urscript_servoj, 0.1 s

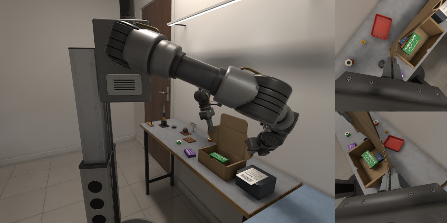R joints 68 28 -97 70 -36 19 -133, 595 -98 150, 5 68 -73, 100 -7 1, 2. L joints 72 34 -98 110 -59 -30 -64, 491 155 169, 26 -22 -94, -65 -76 0, 2. Torso joints 888. Base. Camera 129 -795 543, 10 96 -26, 99 -10 1
servoj([1.1951, 0.4813, -1.6955, 1.2181, -0.6319, 0.3274, -2.3275]) # right
rq_move(250) # right
servoj([1.2594, 0.6003, -1.7018, 1.9279, -1.0321, -0.5285, -1.1183]) # left
rq_move(250) # left
set_torso([0.888])
set_base([0.000, 0.000, 0.0000])

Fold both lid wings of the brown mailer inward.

servoj([1.1132, 0.5481, -1.5929, 1.3695, -0.5979, 0.1244, -2.2063]) # right
rq_move(255) # right
servoj([1.2560, 0.5490, -1.7030, 1.9473, -1.1057, -0.6081, -0.8676]) # left
rq_move(255) # left
set_base([0.000, 0.000, -0.0002])
